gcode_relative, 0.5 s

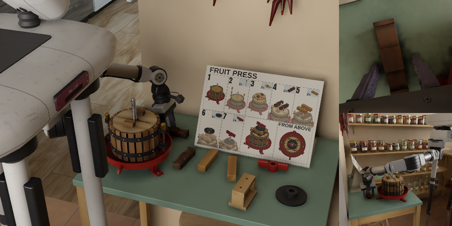R 766 -116 19, -8 -24 -97, -100 2 7, 56. Base. Camera -825 -750 1113, 80 32 -51, 36 -93 -3

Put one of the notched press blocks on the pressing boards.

G91 G1 X0.0 Y0.0 Z0.0 A0.0 B0.0 C0.0 S0.1
